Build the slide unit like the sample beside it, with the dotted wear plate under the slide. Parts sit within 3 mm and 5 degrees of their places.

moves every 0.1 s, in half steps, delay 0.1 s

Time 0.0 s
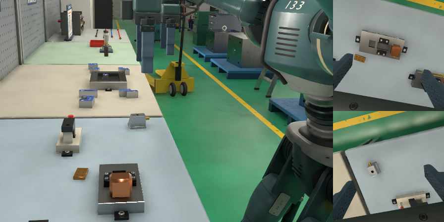C517 R502541535500600501515501401110e524497605 L490534442500600500514500401110e545482391

hold
B501502500
B504508501
B508516501
B512523501
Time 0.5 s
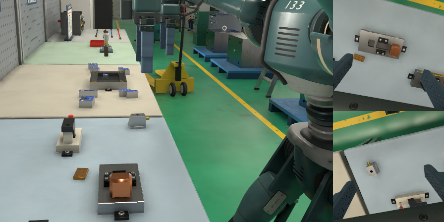C517 R501541533500600500515500401110e523497604 L490534440500600500514500401110e544482390

B516529502
B518532502
B518534502
B517533502
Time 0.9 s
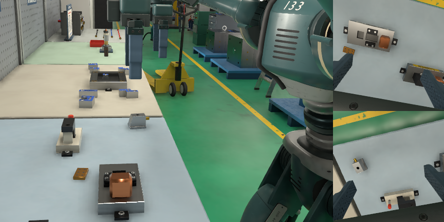C517 R496541519500600501515501401110e519498592 L485534426500600500515500401110e541482378

B516530502
B513525502
B510519502
B506511501
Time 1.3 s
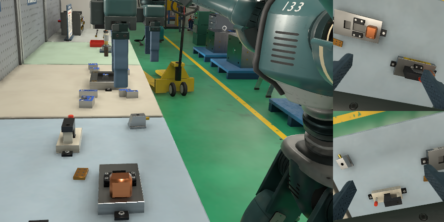C517 R491541506500600501516501401110e513497578 L481534413500600500515500401110e537482364

hold
hold
hold
hold
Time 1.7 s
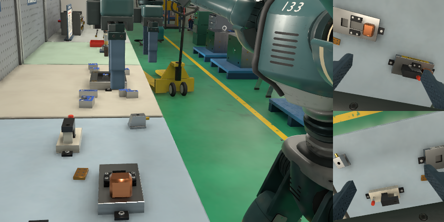C517 R491541504500600501516501401110e512497575 L480534411500600500515500401110e536482361

hold
hold
hold
R496506496500506500460 L503500492
R488516490500516500460 L506500480
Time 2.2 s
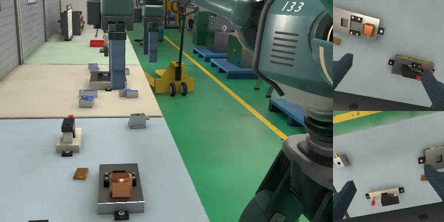C517 R491541504500600501516501401110e512497575 L480534411500600500515500401110e536482361

R477532478500530500460 L514500462
R466546469500542500460 L520500445
R456560459500554500465 L528500427
R448568453500564500500 L531498413
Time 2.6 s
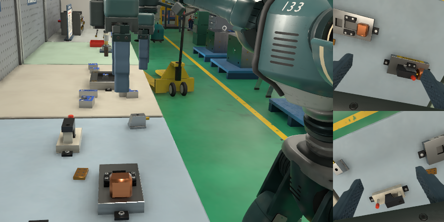C517 R486547500500600501496501400081e508499571 L483534404500600500515500401110e540484356

R444574449500570500500 L534498408e563518450
R444574449499570501500 L536498406e567518454
R444574449499570501500 L536500406
R445574450499570501500e465526437 L536500409
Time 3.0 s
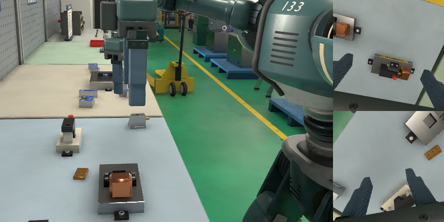C517 R475562490501600500451501413055e500503561 L490534386500600501515501401110e553488346

R444574449500572500500e468524434 L531500422
R442574450499572501500 L525498436
R442574450499570501500 L517498454
R445574453500568503500 L509498472
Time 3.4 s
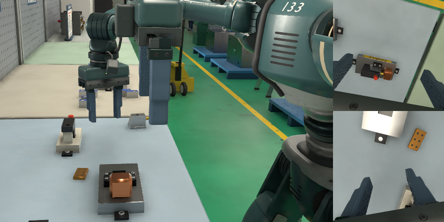C517 R464577479501600500415501448055e494509547 L497534369500600501515501401110e564494339

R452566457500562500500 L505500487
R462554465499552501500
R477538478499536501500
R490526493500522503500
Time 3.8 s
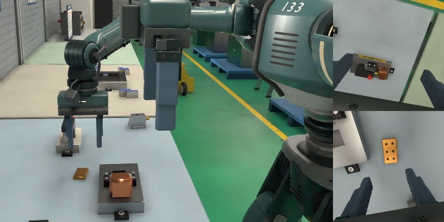C517 R454591470501600500401501490055e490517534 L498534365500600500515500401110e566495338

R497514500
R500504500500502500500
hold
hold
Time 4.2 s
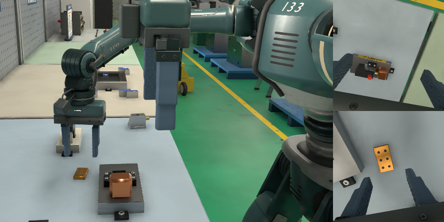C517 R453595469500600500400500500055e490519532 L498534366500600500515500401110e566495338

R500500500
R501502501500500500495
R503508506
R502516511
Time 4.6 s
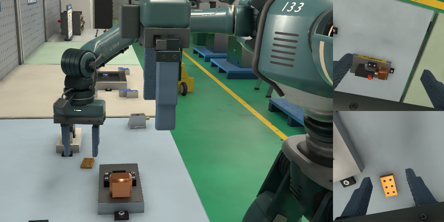C517 R453595469500600500400500499055e490519532 L498534366500600500515500401110e566495338

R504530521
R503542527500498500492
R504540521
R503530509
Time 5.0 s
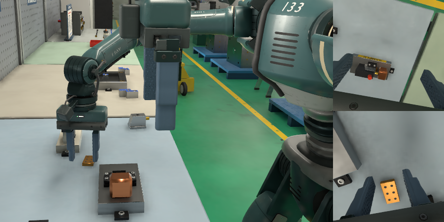C517 R454600473500600500400500499042e491522535 L498534366500600500515500401110e566495338

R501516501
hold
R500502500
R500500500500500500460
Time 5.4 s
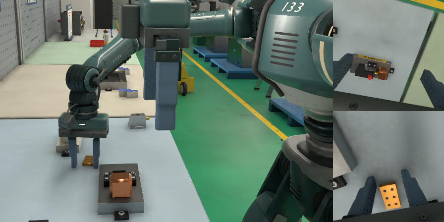C517 R454604474500600500400500498042e491524535 L498534366500600500515500401110e566495338

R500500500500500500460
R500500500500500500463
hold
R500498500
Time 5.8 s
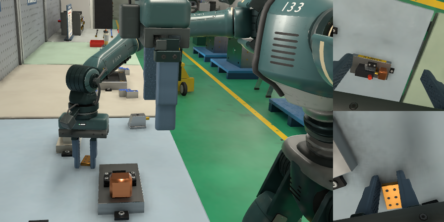C517 R454604474500600500400500498027e491524535 L498534366500600500515500401110e566495338

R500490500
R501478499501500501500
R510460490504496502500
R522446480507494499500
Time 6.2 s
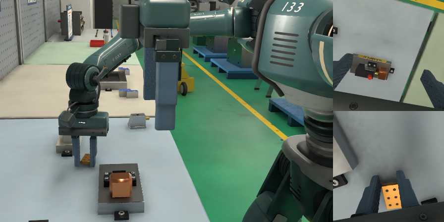C517 R454603474500600500400500498027e491523535 L498534366500600500515500401110e566495338

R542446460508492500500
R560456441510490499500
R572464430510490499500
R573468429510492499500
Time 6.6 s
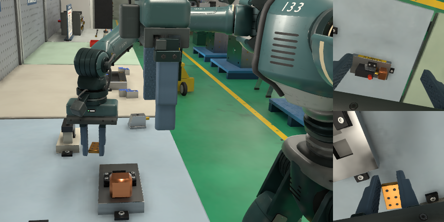C517 R462592467499600506400500493027e490517531 L498534366500600500515500401110e566495338

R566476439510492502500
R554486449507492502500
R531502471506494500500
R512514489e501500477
